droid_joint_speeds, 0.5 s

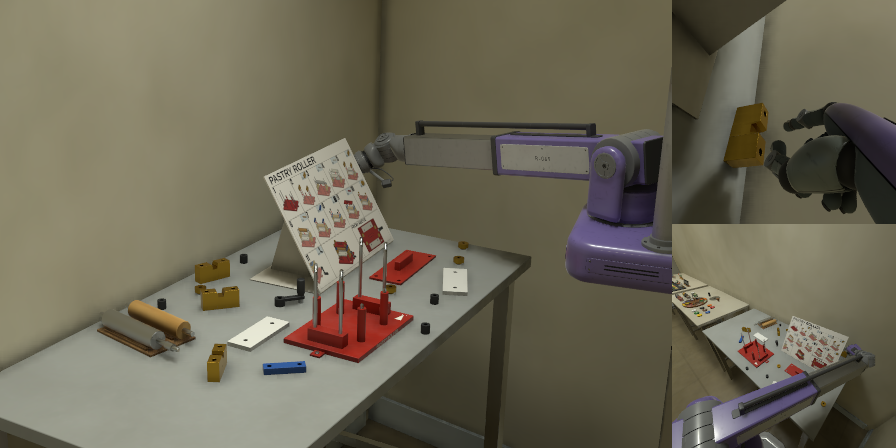R joints 30 80 297 60 -55 -123, 884 -309 934, 60 -16 -79, 51 83 22, 0, tips 32 65 108, 28 109 117, 5 32 87, -8 26 69, -19 29 65. Torso joints 712. Base. Camera -102 2275 1800, 32 -89 -32, -94 -35 1

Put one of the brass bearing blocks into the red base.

[0.00, 0.00, 0.000, 0.00, 0.00, 0.00, 0.00, -0.025, -0.094, 0.004, -0.003, -0.004, 0.001, 0.002, 0.113, 0.032, -0.002, 0.006, 0.011, 0.000, 0.004, 0.007, 0.000, 0.000, 0.000, 0.000]
